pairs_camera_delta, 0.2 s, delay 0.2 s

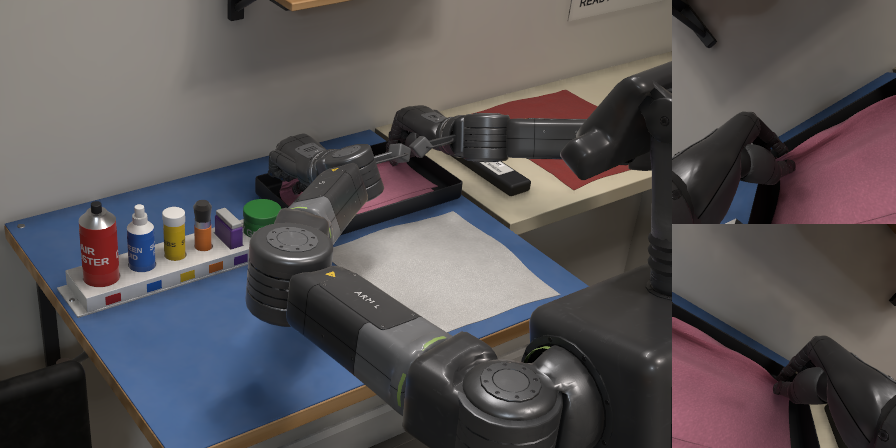R 96 -115 1790, -38 51 77, -41 -84 35, 0, tips 15 40 126, 16 54 126, 6 44 64, -10 42 57, -22 41 52. L -64 -65 1696, -27 48 84, 48 82 -31, 0, tips 15 -38 125, 16 -52 126, 6 -45 64, -10 -42 57, -22 -41 52. Base. Camera 880, 5 -85 -53

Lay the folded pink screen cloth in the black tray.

R: position x=+11 y=-20 z=-26 rotation rx=-0.1 ry=+0.1 rz=-0.1 grip=+23 thumb thumb_x=+0 thumb_y=-20 thumb_z=-1 index index_x=-1 index_y=+19 index_z=-1 middle middle_x=+0 middle_y=+0 middle_z=+8 ring ring_x=+0 ring_y=-2 ring_z=+8 little little_x=+1 little_y=-2 little_z=+8 | L: position x=+8 y=-19 z=-27 rotation rx=-0.3 ry=+0.1 rz=-0.2 grip=+22 thumb thumb_x=+0 thumb_y=+17 thumb_z=-1 index index_x=-1 index_y=-20 index_z=-1 middle middle_x=+0 middle_y=+1 middle_z=+7 ring ring_x=+0 ring_y=+1 ring_z=+7 little little_x=+1 little_y=+2 little_z=+7 | base forward=+0 left=+0 turn_left=+0.0
